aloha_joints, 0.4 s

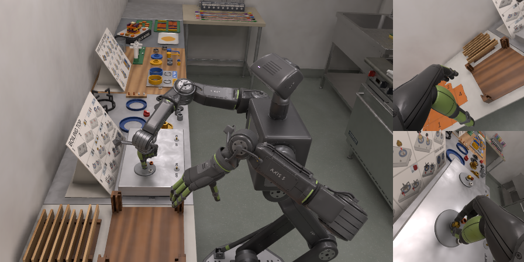R joints 99 6 -112 72 -89 107 -25, 513 -100 91, -1 0 -100, -7 -100 0, 4, tips 15 33 124, 16 58 125, 7 45 63, -10 42 56, -22 42 51. L joints 34 111 3 120 109 -80 30, 334 375 353, 0 0 -100, -100 0 0, 96, tips 15 12 123, 21 -106 124, 4 -106 125, -13 -107 122, -28 -104 102. Torso joints 404. Base. Camera 409 1112 1060, -7 -83 -55, -100 5 5
[0.600, 1.939, 0.056, 2.100, 1.895, -1.395, 0.519, 1.00, 0.015, 0.012, 0.123, 0.021, -0.106, 0.124, 0.004, -0.106, 0.125, -0.013, -0.107, 0.122, -0.028, -0.104, 0.102, 1.733, 0.107, -1.957, 1.255, -1.550, 1.876, -0.432, 0.04, 0.015, 0.033, 0.124, 0.016, 0.058, 0.125, 0.007, 0.045, 0.063, -0.010, 0.042, 0.056, -0.022, 0.042, 0.051, 0.404, 0.000, 0.000, 0.000]

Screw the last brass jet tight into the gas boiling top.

[0.607, 1.937, 0.053, 2.101, 1.895, -1.398, 0.519, 1.00, 0.015, 0.012, 0.123, 0.021, -0.106, 0.124, 0.004, -0.106, 0.125, -0.013, -0.107, 0.122, -0.028, -0.104, 0.102, 1.665, 0.014, -1.958, 0.836, -1.216, 2.003, 0.025, 0.00, 0.016, 0.040, 0.122, 0.017, 0.051, 0.123, 0.007, 0.045, 0.063, -0.010, 0.043, 0.056, -0.021, 0.041, 0.051, 0.405, 0.000, 0.000, 0.000]
